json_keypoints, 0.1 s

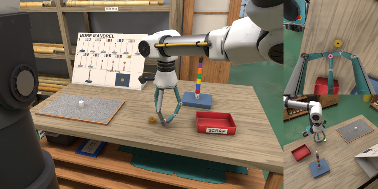R 448 -241 782, 0 0 -100, 94 -34 0, 12, tips 0 -13 198, 10 6 198, -11 6 198. Camera -212 -249 1210, 89 12 -43, 13 -99 -2
{"arm": {"points": [448.4, -240.6, 902.3, 433.2, -235.2, 782.4, 462.8, -246.0, 782.3], "thumb": [0.0, -12.6, 198.3], "index": [10.0, 5.5, 198.2], "middle": [-10.8, 6.2, 198.3]}}

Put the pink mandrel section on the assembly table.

{"arm": {"points": [447.6, -240.9, 900.5, 438.2, -237.7, 780.5, 456.9, -244.8, 780.5], "thumb": [0.0, -2.0, 194.9], "index": [-3.0, -3.2, 192.7], "middle": [2.6, -2.3, 192.9]}}
